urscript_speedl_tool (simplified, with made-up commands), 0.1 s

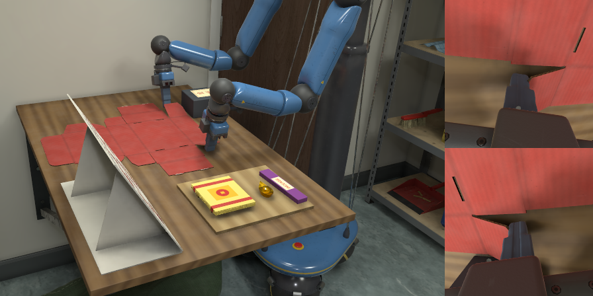R -179 711 1788, 13 96 -26, -42 29 86, 0. L -4 711 1437, -13 96 26, -42 -29 86, 0. Base. Camera 738, 2 44 90, 100 -5 0

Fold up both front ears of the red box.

right: speedl(in_tool([0.004, -0.094, -0.040, 0.45, -0.03, -0.07]), a=5)
right: rq_move(255)
left: speedl(in_tool([0.002, 0.098, -0.047, -0.47, 0.05, 0.01]), a=5)
left: rq_move(255)
set_base([0.000, 0.000, 0.00])
